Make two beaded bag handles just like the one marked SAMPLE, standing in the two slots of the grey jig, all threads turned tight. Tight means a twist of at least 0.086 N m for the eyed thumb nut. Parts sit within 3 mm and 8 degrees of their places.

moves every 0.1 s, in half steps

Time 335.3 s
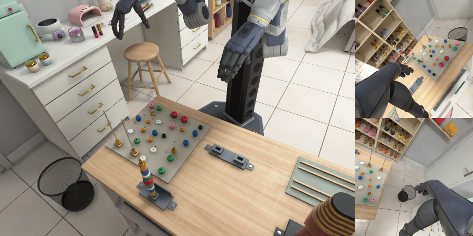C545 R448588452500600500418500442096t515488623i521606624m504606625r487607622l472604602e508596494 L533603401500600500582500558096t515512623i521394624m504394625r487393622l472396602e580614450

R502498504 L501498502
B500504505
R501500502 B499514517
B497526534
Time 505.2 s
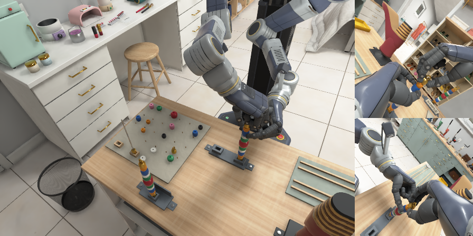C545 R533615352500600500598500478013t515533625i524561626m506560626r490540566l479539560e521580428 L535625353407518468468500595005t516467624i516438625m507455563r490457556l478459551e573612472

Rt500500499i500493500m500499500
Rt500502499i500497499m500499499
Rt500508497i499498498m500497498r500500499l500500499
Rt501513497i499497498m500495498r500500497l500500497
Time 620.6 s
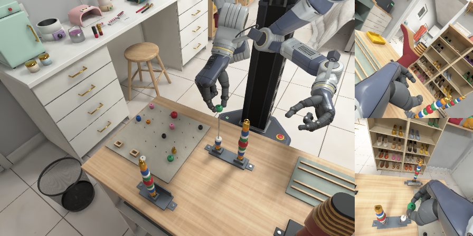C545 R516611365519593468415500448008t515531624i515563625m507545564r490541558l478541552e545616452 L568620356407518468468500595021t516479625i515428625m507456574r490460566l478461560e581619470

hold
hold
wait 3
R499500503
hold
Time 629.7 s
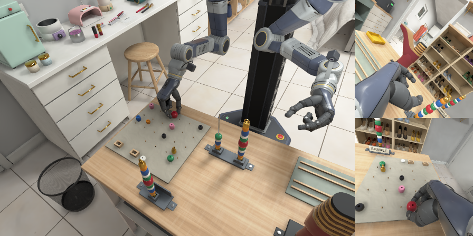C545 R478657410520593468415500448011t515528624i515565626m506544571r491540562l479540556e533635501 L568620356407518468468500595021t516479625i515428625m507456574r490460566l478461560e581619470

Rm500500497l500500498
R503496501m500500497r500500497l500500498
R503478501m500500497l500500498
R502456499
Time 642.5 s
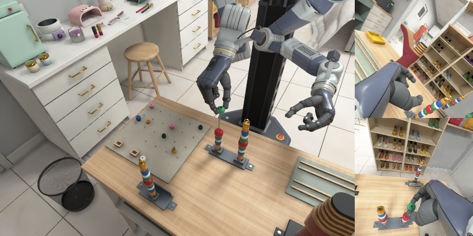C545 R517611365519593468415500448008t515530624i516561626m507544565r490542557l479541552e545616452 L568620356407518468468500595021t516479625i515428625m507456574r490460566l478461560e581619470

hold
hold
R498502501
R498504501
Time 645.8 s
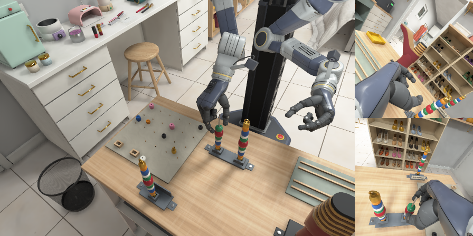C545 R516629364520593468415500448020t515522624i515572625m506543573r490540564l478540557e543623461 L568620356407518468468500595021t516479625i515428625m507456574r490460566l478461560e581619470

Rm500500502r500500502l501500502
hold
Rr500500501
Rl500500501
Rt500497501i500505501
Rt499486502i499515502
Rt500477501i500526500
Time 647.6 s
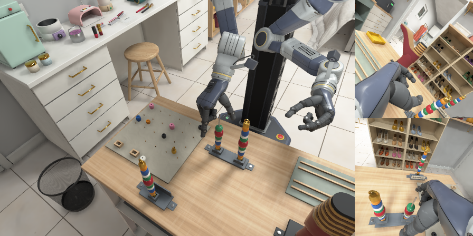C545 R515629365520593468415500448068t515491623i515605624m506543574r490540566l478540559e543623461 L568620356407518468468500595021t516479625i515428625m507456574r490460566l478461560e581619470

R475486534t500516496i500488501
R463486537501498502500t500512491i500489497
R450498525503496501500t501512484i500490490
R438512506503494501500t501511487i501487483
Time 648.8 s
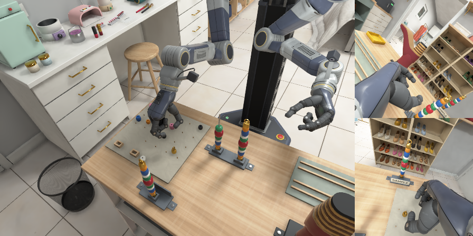C545 R476638366521595476424500435021t517521606i517571607m506543574r491540566l479539559e528620454 L568620356407518468468500595021t516479625i515428625m507456574r490460566l478461560e581619470

R433520488502492504500t500501500i500499500m500500499r499500500l500500501
R433522488502492504500t500503500i500497500m500500499r499500499l500500499
R433522488501492502500t500500501i499501501m500500502r500500501l500500501
R435524490501492502500r500500501
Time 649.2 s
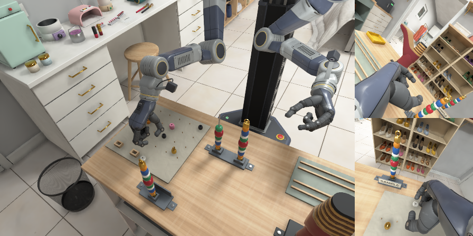C545 R461643363521596479429500430017t516524606i517569607m506543573r490540565l479539559e518614449 L568620356407518468468500595021t516479625i515428625m507456574r490460566l478461560e581619470

R445530492502494504500m500500501
R461536494502496504500i500501500
R481532497
R496524500
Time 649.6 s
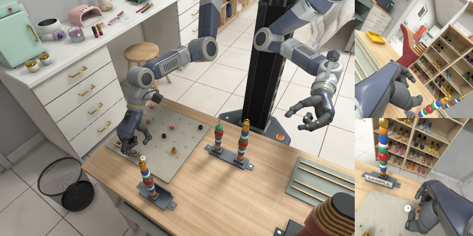C545 R451650361520596481431500427019t516523607i517571608m506543574r490540566l479539560e511611448 L568620356407518468468500595021t516479625i515428625m507456574r490460566l478461560e581619470

R501512502
R503504503500500500500
hold
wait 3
R503498501
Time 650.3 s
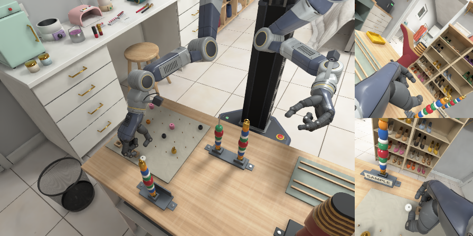C545 R451652361520596481431500428019t516523607i517571608m506543574r490540566l479539560e511611448 L568620356407518468468500595021t516479625i515428625m507456574r490460566l478461560e581619470

hold
R503498501
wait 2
R503510497
R503522492
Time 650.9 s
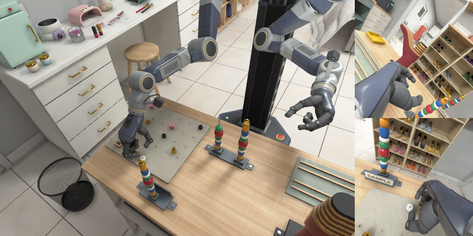C545 R452654361520596481431500427019t516523607i517571608m506543574r490540566l479539560e511611448 L568620356407518468468500595021t516479625i515428625m507456574r490460566l478461560e581619470

R501530493
R501532493
R503526497
R503520501
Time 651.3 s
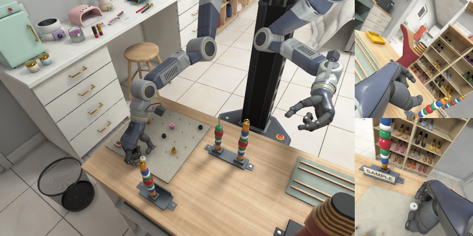C545 R452661359520596481431500427019t516523607i517571608m506543574r490540566l479539560e510610448 L568620356407518468468500595021t516479625i515428625m507456574r490460566l478461560e581619470

hold
R501502502
hold
Rt501505500i501495500
hold
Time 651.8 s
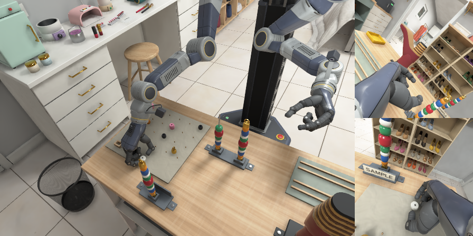C545 R452662359520596481431500428017t517524607i517570608m506543574r490540566l479539560e510611448 L568620356407518468468500595021t516479625i515428625m507456574r490460566l478461560e581619470

Ri501495500
Ri500495500
Rt500501500i500495500
Rt500502500i500495500
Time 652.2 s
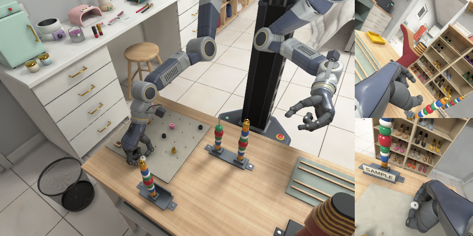C545 R452662359520596481431500428010t517528607i518563608m506543574r490540566l479539560e510611448 L568620356407518468468500595021t516479625i515428625m507456574r490460566l478461560e581619470

Rt500503500i501495500
Rt500504500i501495500
Rt500500499i500499499
Rt500503498i500497498m500500498r500501498l500500498
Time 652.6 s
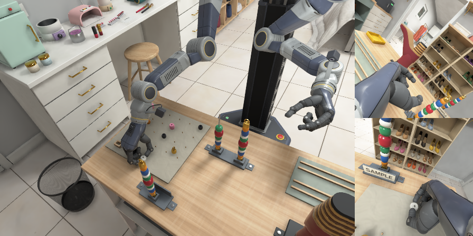C545 R452662359520596481431500428007t517529607i518560609m506543574r490540566l479539560e510611448 L568620356407518468468500595021t516479625i515428625m507456574r490460566l478461560e581619470

Ri500497497m500500497r500500497l501500497
Rt501505498i501495498m500500497r500500497
Rt500504498m500500497r500500497l501501497
Rm500500497r500500497
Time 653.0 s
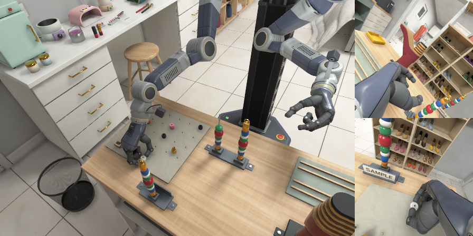C545 R452662359520596481431500428007t518530607i518561608m507543571r490540563l479539556e510611448 L568620356407518468468500595021t516479625i515428625m507456574r490460566l478461560e581619470

Rm500500497r500500497l500500498
R501486502m500500497r500500497l500500498
R501462502
R512438504m500500497r500501498l500501498
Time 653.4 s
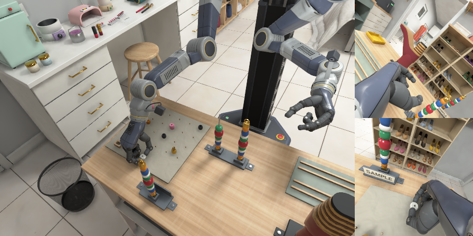C545 R452658359520596481431500428007t518530607i518561609m507543567r490540559l479540554e510611448 L568620356407518468468500595021t516479625i515428625m507456574r490460566l478461560e581619470

R531418507500502500500
R554418510500506500500e544512497
R575432515499510498500m500501499r500501499
R588444516499512498500
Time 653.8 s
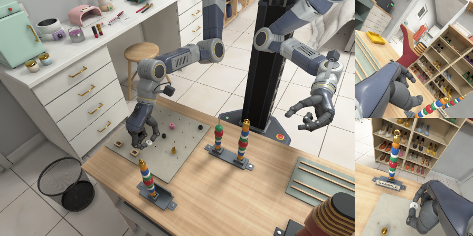C545 R463642362519596479428499431007t518530607i518561609m507544565r490541558l478541552e519614449 L568620356407518468468500595021t516479625i515428625m507456574r490460566l478461560e581619470

R593448516499510498500
R594448518499510498500
R592448519499510498500
R592446519499510498500
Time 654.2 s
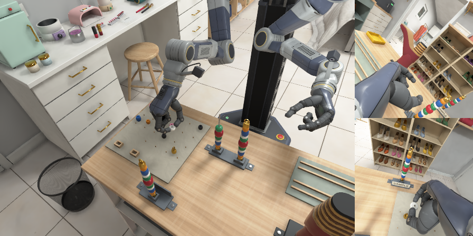C545 R483630365518596476422499437007t518530607i518561609m507544564r490542557l478541552e531619453 L568620356407518468468500595021t516479625i515428625m507456574r490460566l478461560e581619470

R593446516499512498500
R593448516501512497500
R592448519501510497500
R585454508499510498500
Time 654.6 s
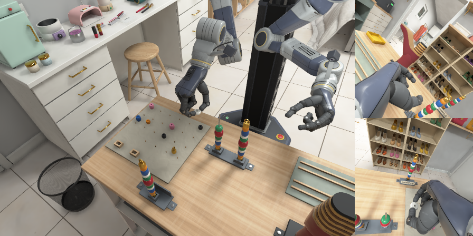C545 R503618369517595474417499444007t518530607i518561609m507544564r490542557l478541552e539619454 L568620356407518468468500595021t516479625i515428625m507456574r490460566l478461560e581619470

R577468493499508498500
R558482479
R537498470
R522504474
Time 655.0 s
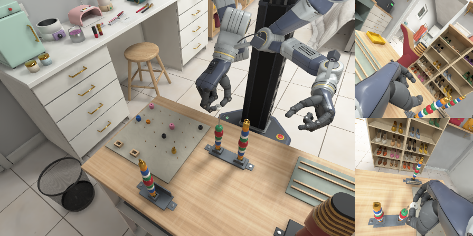C545 R516614365516595473415500447007t518530607i518561609m507544564r490542557l478541552e544616452 L568620356407518468468500595021t516479625i515428625m507456574r490460566l478461560e581619470

hold
hold
R501498502
hold
hold
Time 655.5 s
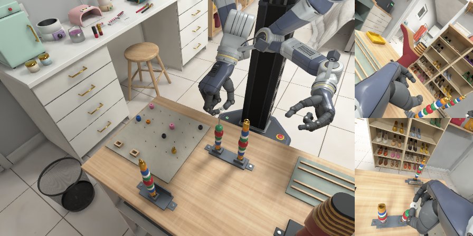C545 R517615364516595473415500447007t518530607i518561609m507544564r490542557l478541552e544616451 L568620356407518468468500595021t516479625i515428625m507456574r490460566l478461560e581619470

R498504501
R496508502
R496510502
R499510503
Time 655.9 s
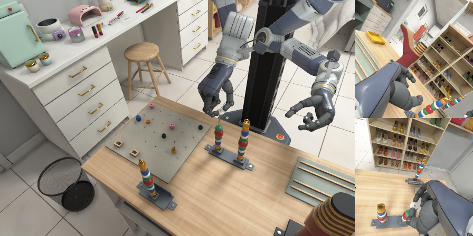C545 R517616363516595473415500447007t518530607i518561609m507544564r490542557l478541552e544616452 L568620356407518468468500595021t516479625i515428625m507456574r490460566l478461560e581619470

R499510503
R501508502
R501510502
R501510502
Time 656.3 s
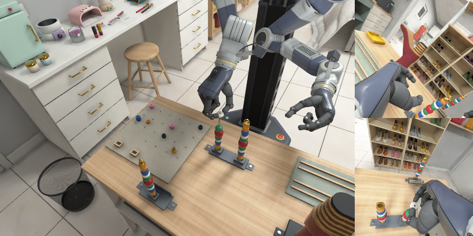C545 R517619363516595473415500447007t518530607i518561609m507544564r490542557l478541552e544617453 L568620356407518468468500595021t516479625i515428625m507456574r490460566l478461560e581619470

R501508502
R501506502
hold
hold
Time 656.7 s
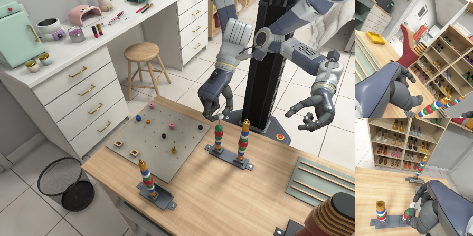C545 R517620363516595473415500447007t518530607i518561609m507544564r490542557l478541552e544618454 L568620356407518468468500595021t516479625i515428625m507456574r490460566l478461560e581619470

hold
hold
hold
R500498504
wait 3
R499510503
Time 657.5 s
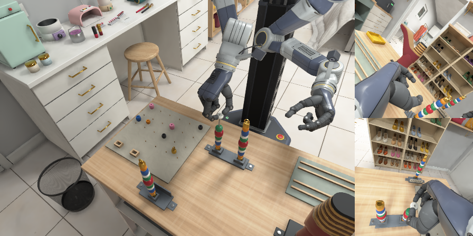C545 R517620363516595473415500447007t518530607i518561609m507544564r490542557l478541552e543618454 L568620356407518468468500595021t516479625i515428625m507456574r490460566l478461560e581619470

R499522503
R501532502
R501534502
R501530502
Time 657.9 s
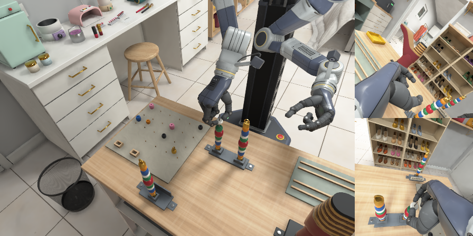C545 R516627364517595473415500447007t518530607i518561609m507544564r490542557l478541552e543621457 L568620356407518468468500595021t516479625i515428625m507456574r490460566l478461560e581619470

R501520502t499502499i501495498
R501510502t500501499i500498499
Rt500499500i500501500
Rt500497500i499503500
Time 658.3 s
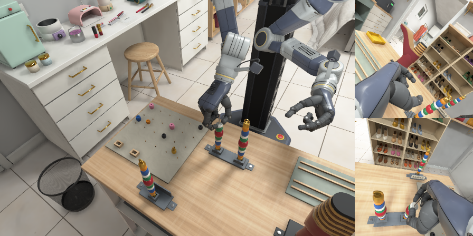C545 R517630363517595473415500447007t518530607i518561609m507544564r490542557l478541552e543622458 L568620356407518468468500595021t516479625i515428625m507456574r490460566l478461560e581619470

Rt500496502i500504500
Rt499492501i499510500m500499503r500500502l500500502
Rt499494500i499508499m500500506r500498503l501498503
Rt499497499i499505499m500500506r500499506l500499505
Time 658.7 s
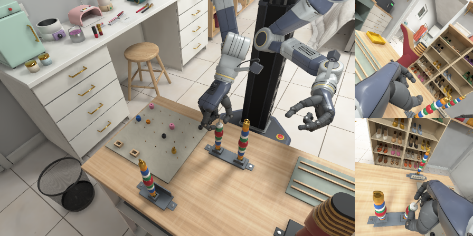C545 R517630363516595473415500447019t517523608i517570608m507544567r490541559l479540554e543621458 L568620356407518468468500595021t516479625i515428625m507456574r490460566l478461560e581619470

Rt500500498m500500506l500499504
Rr500500504l500500503
Rm500500503
Rr500500502l501500502
hold
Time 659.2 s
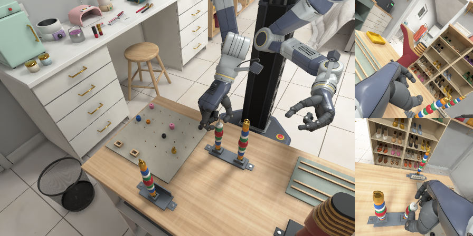C545 R517630363516595473415500447020t517523606i517571608m507544574r490540566l479539559e543621458 L568620356407518468468500595021t516479625i515428625m507456574r490460566l478461560e581619470

Rl500500501
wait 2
Rt500498504i499503505
Rt501489513i498514514
Rt501478517i498526516
Rt500471512i500528509
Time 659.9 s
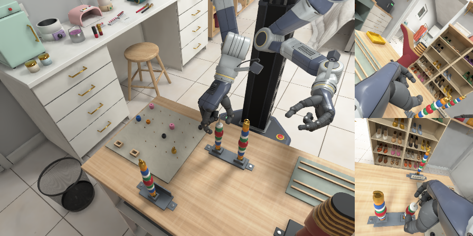C545 R517630363516595473415500447039t518511619i514588623m507544574r490540566l479539560e543621458 L568620356407518468468500595021t516479625i515428625m507456574r490460566l478461560e581619470

Rt498477504
Ri501507499
Rt498495499
hold
R500498504t499507501i500496501
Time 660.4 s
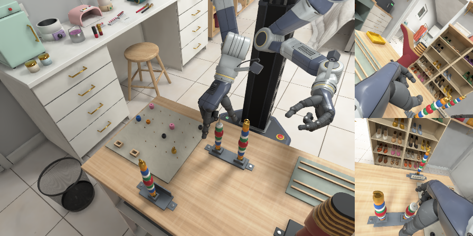C545 R517630363516595473415500447072t516488623i515605624m507544574r490540566l479539560e543621458 L568620356407518468468500595021t516479625i515428625m507456574r490460566l478461560e581619470

R492492516t500513502i500489502e506502504
R482486531500502500500t500514501i500489501
R469486545i500487500
R455490553500504500500i500489500
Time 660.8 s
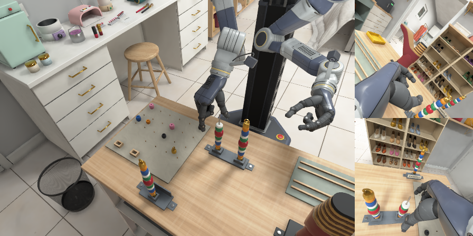C545 R512627369516595473415500448051t515502626i515592625m507544574r490540566l479539560e542623461 L568620356407518468468500595021t516479625i515428625m507456574r490460566l478461560e581619470

R441500552497506499500i500488500
R431512548497510499500t500502498i500488500
R426518545499512498500t500509500i500488500
R426520545499512498500t500511500i500495500
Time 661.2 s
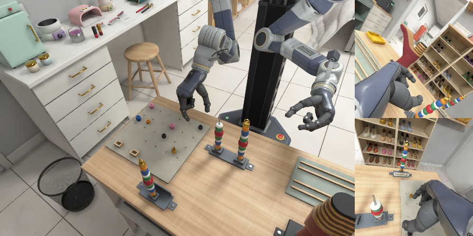C545 R497629380515594471411500454038t515507624i515576625m507544574r490540566l479539560e538627466 L568620356407518468468500595021t516479625i515428625m507456574r490460566l478461560e581619470

R427518545498510501500t500511500i500495500
R426518545498510501500t500510500
R426518545497512499500t500499500i500498500
R427518545497512499500t500503499i500493499m500500499r500500499l500500499
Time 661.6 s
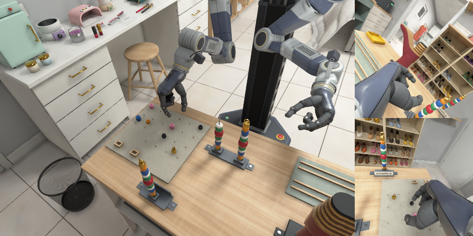C545 R480634389513594468408500462025t515518625i515572626m507544574r490540566l479539560e534629470 L568620356407518468468500595021t516479625i515428625m507456574r490460566l478461560e581619470

R427518545498510501500t500503500i500499500m499500500r499500500l501500500
R427518545498510501500t500505500
R427520545498512501500t499500500i500502500m500500501r500500501
R427518543497512499500t500504499i500496499m500500499r500500499l500500499
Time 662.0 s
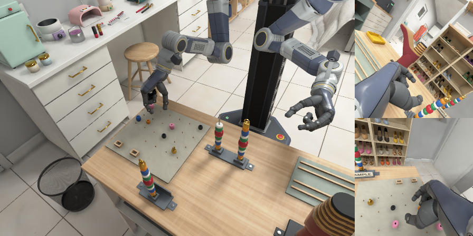C545 R463638398511593466405500470021t515521624i516570625m506544574r490540566l479539560e531630473 L568620356407518468468500595021t516479625i515428625m507456574r490460566l478461560e581619470

R427518543497512499500t500502500i500501500m500500501r501500500l499500500
R429520544498512501500l500500501e487496490
R435526542498510501500m500500501r500500501l500500501
R444532533498508501500i499501500
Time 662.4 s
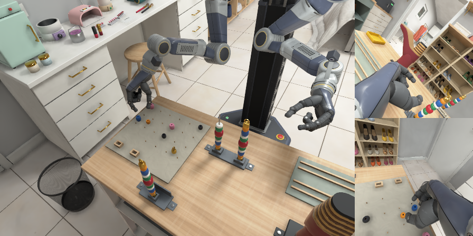C545 R447643407508593463403500478020t515523624i516571625m506544575r491540566l479539560e528630471 L568620356407518468468500595021t516479625i515428625m507456574r490460566l478461560e581619470

R467534520500506500500
R490530508
R502518504
hold
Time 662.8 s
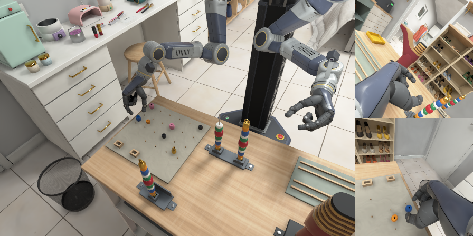C545 R442650410508593463402500480020t515523624i515571625m506544575r490540566l478539560e527630473 L568620356407518468468500595021t516479625i515428625m507456574r490460566l478461560e581619470

hold
R502498499
R502500499
R498514496
R496528495
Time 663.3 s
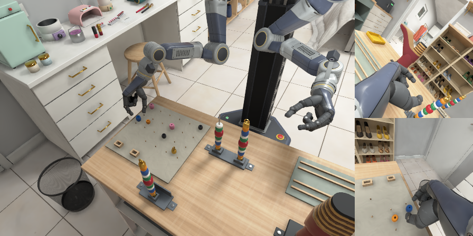C545 R442651409508593463402500480020t515523624i515571625m506544575r490540566l478539560e527630473 L568620356407518468468500595021t516479625i515428625m507456574r490460566l478461560e581619470

R497532497
R500528500
R503516501
R503504501
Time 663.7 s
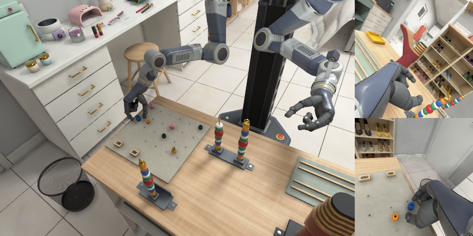C545 R442657409508593463402500480020t515523624i515571625m506544575r490540566l478539560e527631474 L568620356407518468468500595021t516479625i515428625m507456574r490460566l478461560e581619470

hold
Rt500504500i500496500
Rt500505500
Rt500505500i500495500
Rt500504500i500495500
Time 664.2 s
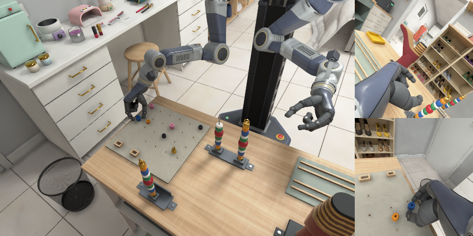C545 R442657409508593463402500480013t515527624i515567625m506544575r490540566l478539560e527631475 L568620356407518468468500595021t516479625i515428625m507456574r490460566l478461560e581619470

Rt499504500i500495500
Rt499504500i500495500
Rt500504500i501495500
Rt500501499i500498499
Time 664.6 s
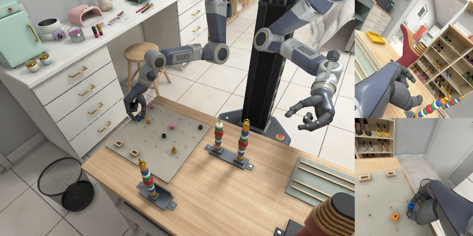C545 R442657409508593463402500480008t515530625i516563626m506544575r490540566l478539560e527631475 L568620356407518468468500595021t516479625i515428625m507456574r490460566l478461560e581619470

Rt501506498i501494498m500500498r500500498l501500498
Rt501507498i501493498m500500497r500500497l501500497
Rm500500497r500500497
Rm500500497r500500497l501500497
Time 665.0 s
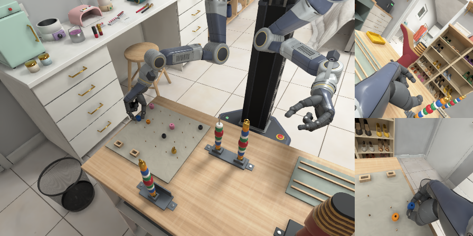C545 R442657409508593463402500480007t515531624i516562625m506544572r490540563l479539557e527631475 L568620356407518468468500595021t516479625i515428625m507456574r490460566l478461560e581619470

Rt500507498m500500497r500500497
Rm500500497r500500497l500500498
Rm500500497r500500497l500500498
hold
Rm500500497r500501498l500501498
